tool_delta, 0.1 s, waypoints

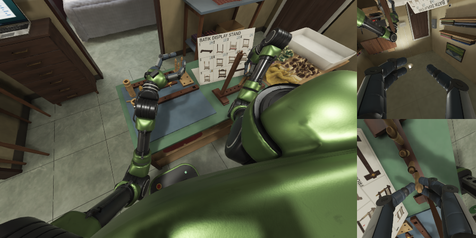R 431 523 618, 0 100 -6, 10 -6 -99, 5, tips 0 -9 145, 12 13 146, -12 13 145. L -2 311 443, 74 -23 63, -67 -27 69, 39, tips 0 29 145, 12 -28 146, -12 -27 146. Base. Head -26 61. Camera 673, 0 88 48, 100 0 0

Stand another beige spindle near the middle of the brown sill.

R500500500500500500495t500511495i500492497m500491496 L500500500501500500499t500500500i500500500m500500500 B500500500 E500500
